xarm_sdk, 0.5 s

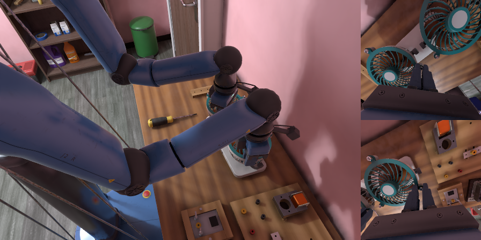R 505 -93 143, 0 0 -100, -6 -100 0, 14. L 467 79 143, -1 0 -100, -62 -79 1, 8. Base. Camera 319 -440 768, 1 64 -76, 99 -11 -8
right.set_servo_cartesian([505.2, -93.5, 142.8, 179.7, 0.1, -3.2])
right.set_gripper_position(124)
left.set_servo_cartesian([467.1, 78.7, 143.1, 179.6, 0.1, -38.2])
left.set_gripper_position(71)
base.move(0.0, 0.0, 0.0)

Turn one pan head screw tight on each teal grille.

right.set_servo_cartesian([505.7, -93.5, 142.3, 179.7, 0.0, -34.8])
right.set_gripper_position(0)
left.set_servo_cartesian([467.0, 78.7, 142.6, 179.8, 0.1, -70.0])
left.set_gripper_position(0)
base.move(0.0, -0.1, 0.0)
